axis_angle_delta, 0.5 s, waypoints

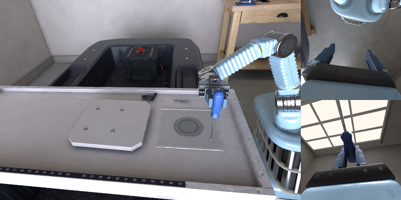R 451 -643 947, 98 -3 19, 3 100 1, 28. L 311 -32 961, 0 0 -100, 0 100 0, 94. Camera 925 -758 1298, -80 -14 -59, -13 99 -7

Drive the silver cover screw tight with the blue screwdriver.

right position: 0.1 -0.1 -0.1; rotation: -0.01 0.01 1.00 15.2; gripper: 0.0
left position: 0.0 0.0 0.0
